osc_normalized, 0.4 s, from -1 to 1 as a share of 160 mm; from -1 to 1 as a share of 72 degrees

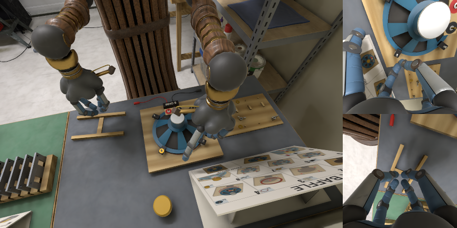R 382 -314 103, 0 0 -100, 76 -64 0, 17, tips 0 -18 179, 18 0 179, 0 18 178, -18 0 179. L 651 30 92, 0 1 -100, -91 -41 0, 0, tips 0 9 179, 121 0 174, 0 -8 179, -124 0 173. Base. Camera 860 -174 621, -53 18 -83, 39 92 -4

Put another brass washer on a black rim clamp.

[-0.002, 0.001, 0.001, 0.000, 0.000, 0.000, 0.83, 0.000, 0.000, 0.000, 0.000, 0.000, 0.000, 0.000, 0.000, 0.000, 0.000, 0.000, 0.000, 0.042, -0.073, 0.007, 0.000, -0.002, -0.056, 1.00, 0.000, 0.000, 0.000, 0.000, 0.000, 0.000, 0.000, 0.000, 0.000, 0.000, 0.000, 0.000, 0.000, 0.000, 0.000]
